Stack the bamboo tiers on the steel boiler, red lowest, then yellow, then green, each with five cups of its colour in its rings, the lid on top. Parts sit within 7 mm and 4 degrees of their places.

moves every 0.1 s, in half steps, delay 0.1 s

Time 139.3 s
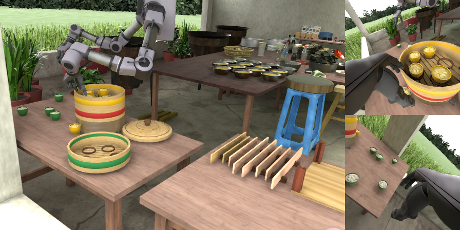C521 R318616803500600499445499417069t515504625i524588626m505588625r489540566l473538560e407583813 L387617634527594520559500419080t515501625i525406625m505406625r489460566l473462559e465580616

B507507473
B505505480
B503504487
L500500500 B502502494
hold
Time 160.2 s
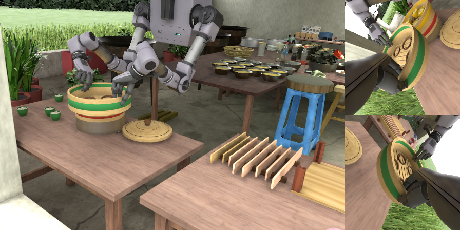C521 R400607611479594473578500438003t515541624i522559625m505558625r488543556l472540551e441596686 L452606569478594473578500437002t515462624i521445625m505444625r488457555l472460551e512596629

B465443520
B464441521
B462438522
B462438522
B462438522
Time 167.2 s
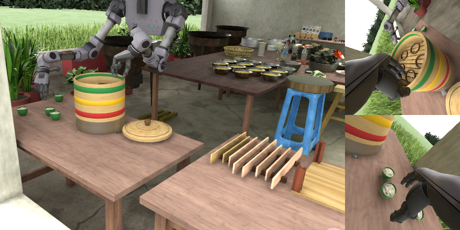C521 R311654708499600499513499401081t515499624i525594625m505595625r489540566l473538559e363590786 L436599656484594468590501457032t515477624i523430625m505430626r489460566l473463559e481595723

R478528506
R494508503500502500500
hold
hold
B501500500
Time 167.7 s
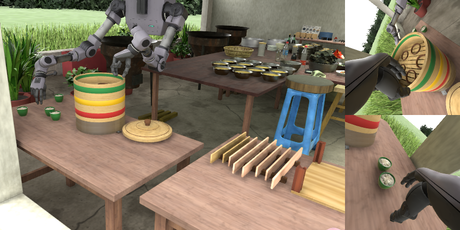C521 R307658709500600500507500400081t515499624i525594625m505595625r489540566l473538559e361589784 L436599656484594468590501457032t515477624i523430625m505430626r489460566l473463559e481595723

B509497499
B523492497
B537486495
R491496493 L493496495 B547482493
B550481493
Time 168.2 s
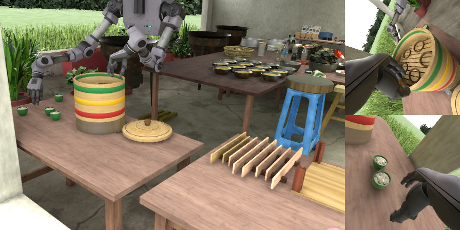C521 R298659703500600500506500400081t515499624i525594625m505595625r489540566l473538559e351589775 L427599649484594469590501456032t515477624i523430625m505430626r489460566l473463559e470595712

B544484494
B534488495
B518493497
hold
hold
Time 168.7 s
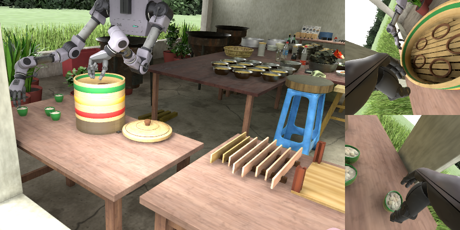C521 R282658692500600500505500400081t515499624i525594625m505595625r489540566l473538559e339589766 L409598635483594469589501454032t515477624i523430625m505430626r489460566l473463559e457595701

hold
hold
hold
hold
hold
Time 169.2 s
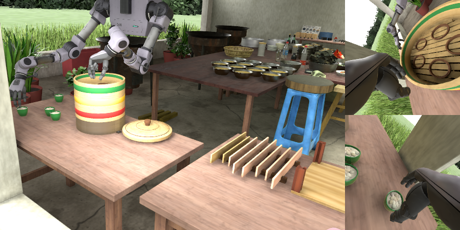C521 R283659693500600500505500400081t515499624i525594625m505595625r489540566l473538559e339589766 L410599636483594469589501454032t515477624i523430625m505430626r489460566l473463559e458595702

hold
R500502500
R498514500
R498524500
R498518500
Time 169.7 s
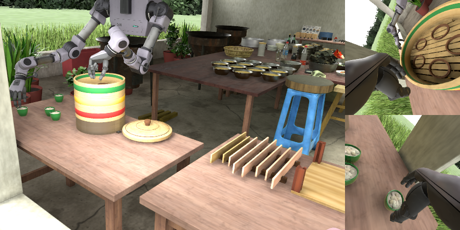C521 R283661693500600500505500400081t515499624i525594625m505595625r489540566l473538559e339588765 L410599636483594469589501454032t515477624i523430625m505430626r489460566l473463559e457595702

hold
R500500500
hold
R500504500t500502500i500498500m500498500
R500520500t500506500i500495500m500495500
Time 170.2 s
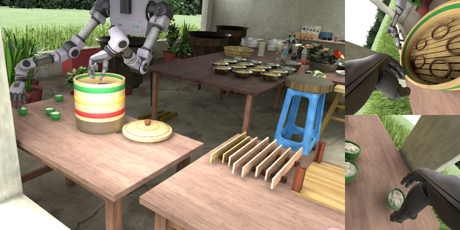C521 R282662693500600500505500400080t515499624i525594625m505594625r489540566l473538559e339588764 L410599636483594469589501454032t515477624i523430625m505430626r489460566l473463559e457595702

R500536498t500509500i499492500m500492500
R502538498t500510500i499490500m500490500
R500530500t500511500i499490500m500489500
R500516502t500511500i499490500m500489500
Rt500503500i500499500m500499500
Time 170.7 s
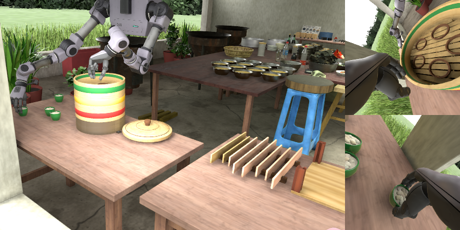C521 R282670693500600500505500400055t515511624i524582625m505581625r489540566l473538559e338585758 L410599636483594469589501454032t515477624i523430625m505430626r489460566l473463559e457595702

Rt501509499i500497499m500499499r500500498l500500498
Rt501516498i500494499m500496498r500500497
R500494500t501516498i499492499m500494498r500500497l500500497
R500484500t501517498i499489500m500491499r500500497
R500458500r500500497l500500498
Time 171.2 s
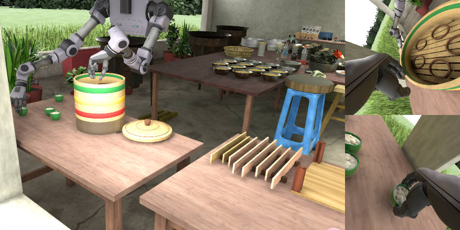C521 R283669693500600500505500400053t515513624i524582625m505581625r489540563l473538556e338585758 L410599636483594469589501454032t515477624i523430625m505430626r489460566l473463559e457595702

R500432500i499489499r500500497l500500498
R498408500t502518498r500500497l500500498
R498392500
R500388500r500501498l500501498
R500382500
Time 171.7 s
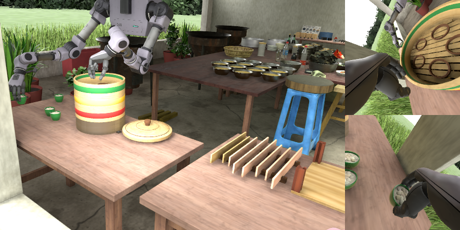C521 R282648693499600500505500400052t515513624i524581625m505580625r489540558l473538554e339590770 L410599636483594469589501454032t515477624i523430625m505430626r489460566l473463559e458595702

R500386500
R498382498r500501499l500501498
R500386498
R498386498
R498390500r500501499l500501500
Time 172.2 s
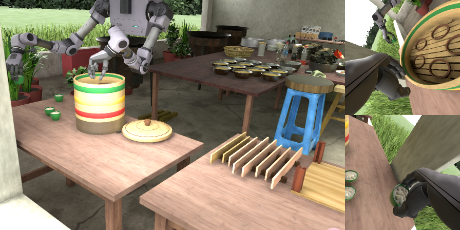C521 R283617693499600500505500400052t515513624i524581625m505580625r488542557l472540551e332586776 L410599636483594469589501454032t515477624i523430625m505430626r489460566l473463559e458595702

R498396500
R500412500
R500436500
R500464500
hold
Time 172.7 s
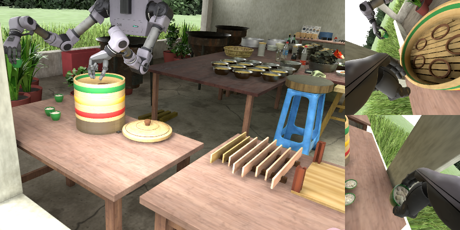C521 R283594693500600500505500400052t515513624i524581625m505580625r488543556l472541551e325578775 L410599636483594469589501454032t515477624i523430625m505430626r489460566l473463559e457595702

hold
hold
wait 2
B498502503
B491507511
B482515523
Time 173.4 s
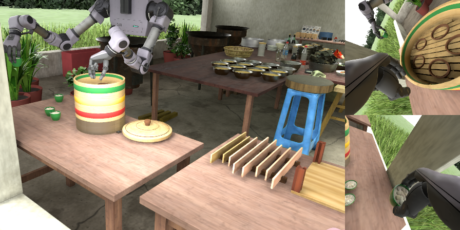C521 R283594692500600500505500400052t515513624i524581625m505580625r488543556l472541551e325578775 L411598636483594469589501455032t515477624i523430625m505430626r489460566l473463559e458595702

B473522536
B464529547
B457534556
B451538562
B449539565
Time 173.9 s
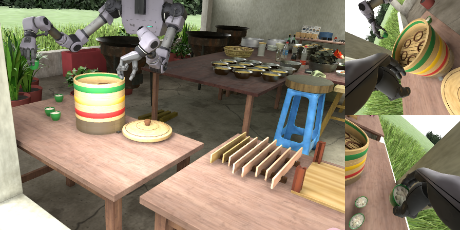C521 R324594676500600500523500403052t515513624i524581625m505580625r488543556l472541551e350578765 L460599644490594466596501472032t515477624i523430625m505430626r489460566l473463559e494595718

B447540567
B447540568
B450538563
R498498500 B455534558
B461530551
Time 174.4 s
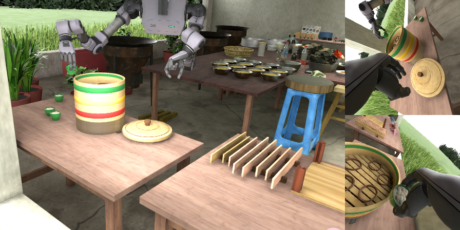C521 R374594667500600500544500410052t515513624i524581625m505580625r488543556l472541551e377578760 L514599666497594465600501493032t515477624i523430625m505430626r489460566l473463559e528595741

R500500500500502500500 B469524541
B478518529
R496496496500500500500 B487511517
hold
hold
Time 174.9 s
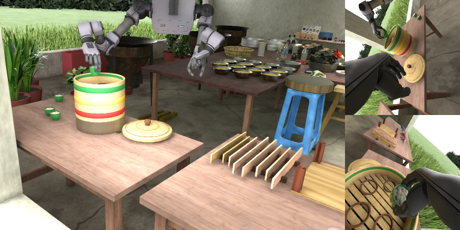C521 R401594667500600500553500416052t515513624i524581625m505580625r488543556l472541551e397578759 L540599682501594465600501505032t515477624i523430625m505430626r489460566l473463559e548595762

hold
hold
hold
hold
hold
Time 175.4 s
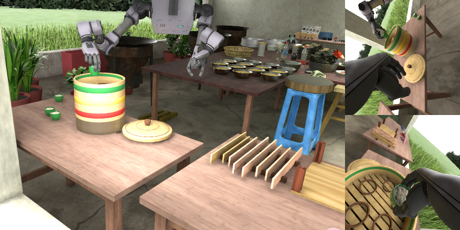C521 R400594667500600500553500415052t515513624i524581625m505580625r488543556l472541551e397578759 L539599681501594465600501504032t515477624i523430625m505430626r489460566l473463559e548595761

R490520481500492500500
R482544461500484500500
R477558448500480500500
R475566448498478500500
R483564463498484500500
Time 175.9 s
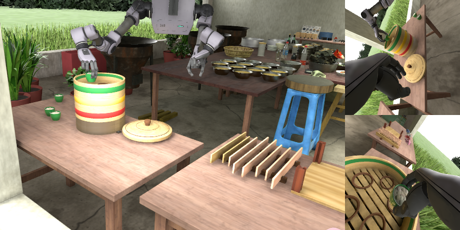C521 R396606657501600500564500424052t515513624i524581625m505580625r488543556l472541551e403574748 L540599681501594465600501505032t515477624i523430625m505430626r489460566l473463559e548595761

R492554481500490502500
R497534492
hold
hold
hold
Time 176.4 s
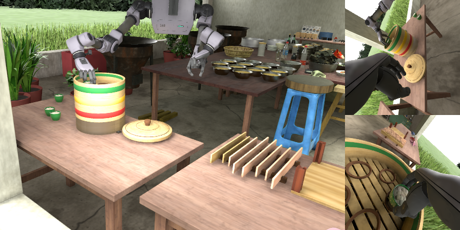C521 R395613655500600500568500427052t515513624i524581625m505580625r488543556l472541551e406573744 L539599681501594465600501505032t515477624i523430625m505430626r489460566l473463559e548595761

hold
hold
R498498498
R496498498
hold
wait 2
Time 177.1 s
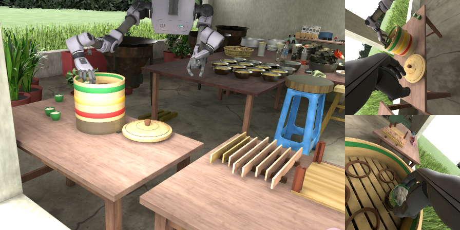C521 R394613654500600500568500426052t515513624i524581625m505580625r488543556l472541551e406572744 L539599681501594465600501505032t515477624i523430625m505430626r489460566l473463559e548595761

R502508500t501509499i500495499m500496499
R504516500t499500500i500499500m500499500
Rt500499500i500501500m500501500
R502504498
R500500498t501500500i500501500m500501500
Ri500501500m500502500
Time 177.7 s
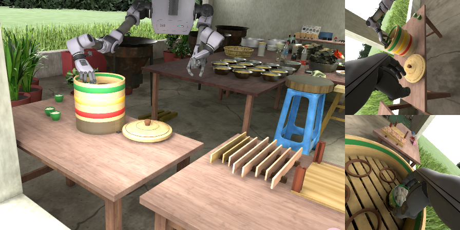C521 R395615654500600500568501426056t515510624i524582625m505581625r488543556l472541551e407573744 L539599681501594465600501505032t515477624i523430625m505430626r489460566l473463559e548595761

R500492500t500496500i500505500m500505500
R500482500t500492500i501508500m500508500r500498505l500498504
R498458500t500490500i501510500m500510500r500499505l500499504
R494438505t500492500i501508500m500509500r500499505l500499504
R470432521500498500500i500504500r500499505l500499504
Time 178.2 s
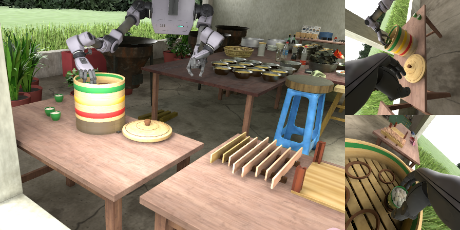C521 R395609654500600500568500426075t515501625i525592625m505591625r488541560l473539555e405572744 L540599681501594465600501505032t515477624i523430625m505430626r489460566l473463559e548595761

R445442539500496500500m500502500r500499505l500499504
R423466559500492500500l500499503
R418490570500490498500
R419500576500492498500
R421502580500492498500
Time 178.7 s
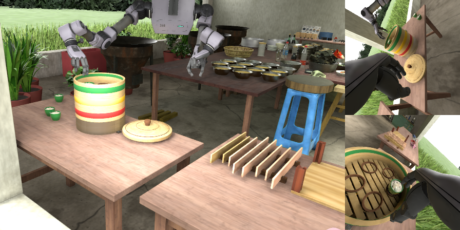C521 R380599666499600500571500430081t515498624i525595625m505595625r489540566l473538559e391568753 L539599681501594465600501504032t515477624i523430625m505430626r489460566l473463559e548595761

R425502585500490500500
R430504589500490500500
R440516590502492500500
R446532591502492498500
R456552588500492498500
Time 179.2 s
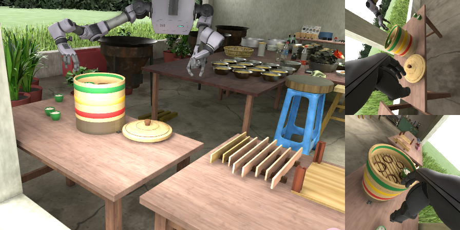C521 R360602691499600500577500436081t515498624i525595625m505595625r489540566l473538559e370556780 L539599681501594465600501504032t515477624i523430625m505430626r489460566l473463559e548595761

R465566581500492498500
R473572579500492500500
R477576582500492500500
R480574584500492500500
R484574586500492500500
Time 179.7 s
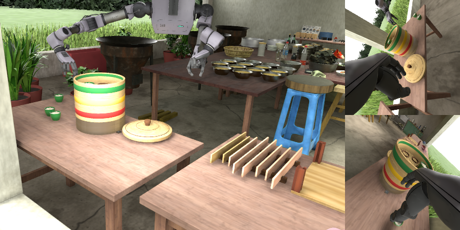C521 R352620713500600499582500442081t515498624i525595625m505595625r489540566l473538559e364546794 L539599681501594465600501504032t515477624i523430625m505430626r489460566l473463559e548595761

R490574587502492500500
R494572587502494500500
R498572589500494500500
R502570586500492500500
R506572588500492500500
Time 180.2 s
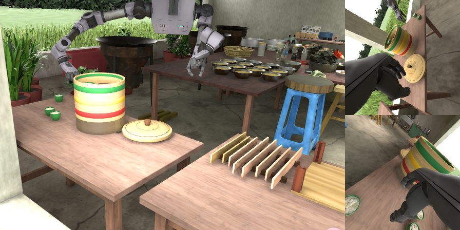C521 R350637733500600499585500447081t515498624i525595625m505595625r489540566l473538559e363543799 L540599681501594465600501504032t515477624i523430625m505430626r489460566l473463559e548595761

R510568585502494500500
R512566585502494500500
R513564577500494500500
R511560557500496500500
R507550535
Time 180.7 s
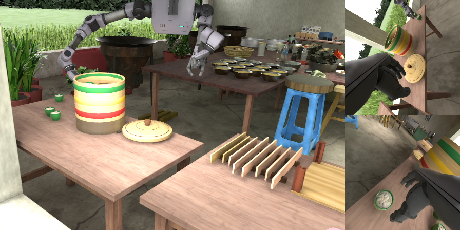C521 R352655756500600499588500452081t515498624i525595625m505595625r489540566l473538559e365550808 L539599681501594465600501504032t515477624i523430625m505430626r489460566l473463559e548595761

R503530516500498500500
hold
hold
hold
R502520500502500500500t500501500i500498500m500498500
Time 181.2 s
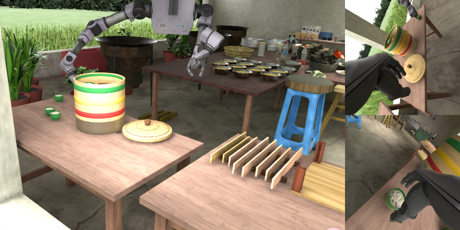C521 R353662760500600499589500454081t515498624i525595625m505595625r489540566l473538559e368557810 L539599681501594465600501505032t515477624i523430625m505430626r489460566l473463559e548595761

R502538498t500505500i499495500m500495500
R504540498t500508500i499492500m500492500
R500528500t500510500i499490500m500490500
R498516500t500511500i499489500m500489500
Rt500511500i499489500m500489500
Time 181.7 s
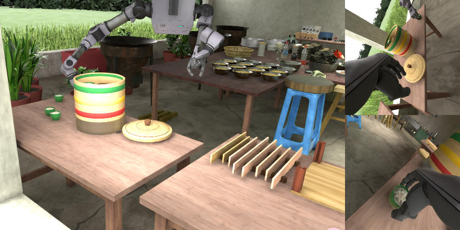C521 R354670760501600500589500454061t515508625i524584625m505584625r489540566l473538559e373567808 L539599681501594465600501505032t515477624i523430625m505430626r489460566l473463559e548595761

Rt500509500i500495500m500495500
Rt500503500i500499500m500499500
R500494500t501510499i500497500m500497499r500500498l500500498
R500484498t502517498i500493499m500493498r500500497
R494464482502502500500i499492499m500492498r500500497l500500497
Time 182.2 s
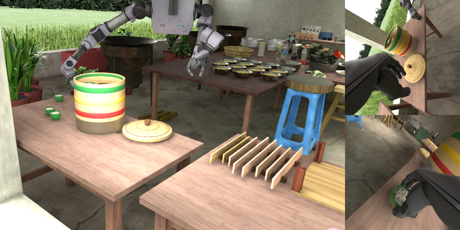C521 R354669760500600500589500454054t515512625i524581626m505581626r489540565l473538558e372565809 L540599681501594465600501505032t515477624i523430625m505430626r489460566l473463559e548595761

R489448463500504500500t501518498i499489499m500489498r500500497
R482438437500508500500r500500497l500500498
R481438419500512500500m500490498r500500497l500500498
R480436409500512500500r500501497l500500498
R484436409500512500500
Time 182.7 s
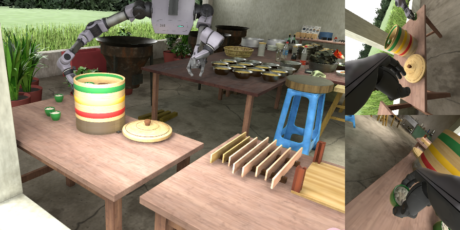C521 R350655746500600501585500448053t515512625i523580626m505580625r489540560l473538555e368557803 L540599681501594465600501505032t515477624i523430625m505430626r489460566l473463559e548595761

R486434409500514500500r500501497l500501498
R490434411500514500500
R494432412498514500500
R498428414498516500500r500501499l500501499
R502426415500516500500
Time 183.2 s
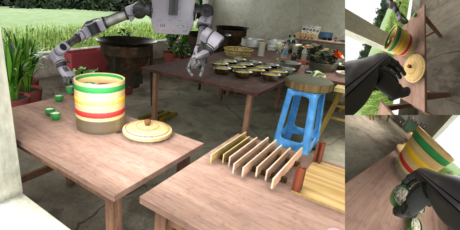C521 R347637722500600501578500438053t515512625i523579626m505580625r488542556l473539552e367555794 L540599681501594465600501505032t515477624i523430625m505430626r489460566l473463559e548595761

R508426417500516500500
R517424420498516500500
R521422424498516500500
R526422427500516500500
R534420429500516500500
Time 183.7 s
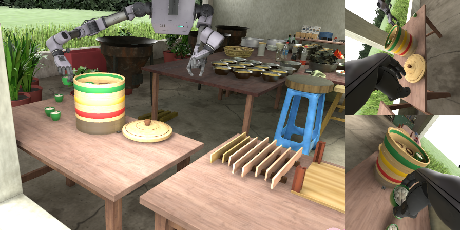C521 R350617701500600501568500427053t515512625i523579626m505580625r488543556l472539552e368555786 L539599681501594465600501505032t515477624i523430625m505430626r489460566l473463559e548595761

R540420436500516500500
R547420442498518500500
R559428442498520500500
R571444445500520500500
R588466448500520498500
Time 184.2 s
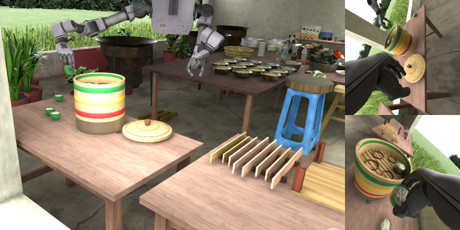C521 R363597685500600500555500416053t515512625i523579626m505580625r488543556l472539552e371558780 L539599681501594465600501505032t515477624i523430625m505430626r489460566l473463559e548595761

R598488455500522498500
R605506466500522500500
R606518476500520500500
R605530484500518500500
R603536489500516500500
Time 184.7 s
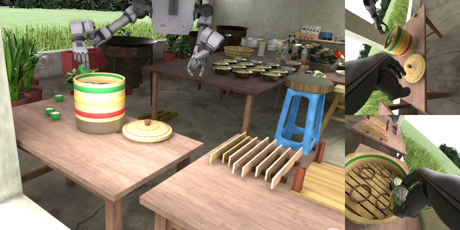C521 R390597675501600501538500408053t515512625i523579626m505580625r488543556l472539552e386577772 L539599681501594465600501505032t515477624i523430625m505430626r489460566l473463559e548595761

R604538495500516500500
R606536500500514500500
R601536505500512500500
R589536506500512500500
R567540506500510500500
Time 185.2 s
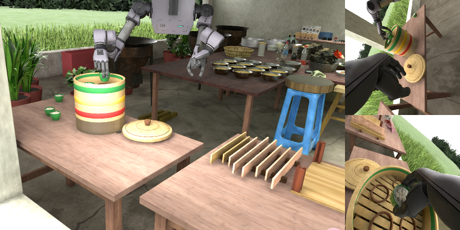C521 R417606675501600500525500403053t515512625i523579626m505580625r488543556l472539552e415596770 L540599681501594465600501505032t515477624i523430625m505430626r489460566l473463559e548595761

R541540504
R514528503
R502510500
hold
hold
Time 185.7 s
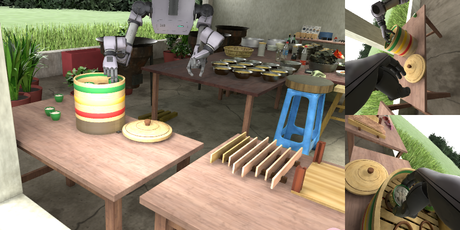C521 R425613675501600500522500402053t515512625i523579626m505580625r488543556l472539552e423599771 L539599681501594465600501505032t515477624i523430625m505430626r489460566l473463559e548595761

R500508498t502514498i500493499m500493498l500501499
R500514496t501505500i500498500m500498500l500500499
R500512498t500499500i500501500m500501500l500499500
Rl500499501
Ri500501500m500501500
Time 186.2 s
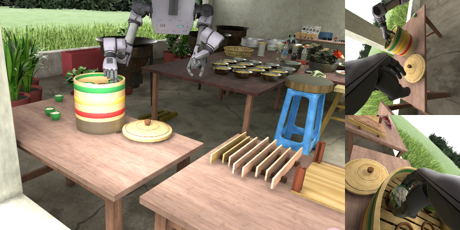C521 R425615675501600500522500403056t515510625i524581626m505581626r488543556l472539551e423599772 L540599681501594465600501505032t515477624i523430625m505430626r489460566l473463559e548595761

R500498500t500499500i500501500m500501500
R500492500t500497500i500503500m500503500
R498480500t500494500i501507500m500507500r500499503l500500502
R494458499500502500500t500492500i501509500m500509500r500498506l500499505
R482440496500504500500t500491500i501510500m500510500r500497506
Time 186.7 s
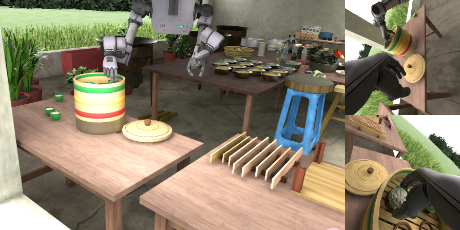C521 R424613675501600500522500402066t515505625i524586626m505586626r488542558l473539553e423599771 L540599681501594465600501505032t515477624i523430625m505430626r489460566l473463559e548595761

R447446491500512500500t500495500r500499506l500499504
R412462486500520500500r500500504l500499503
R392478488500524500500r500500503
R386484488500526500500
R385488492500526500500r500500501l500500501
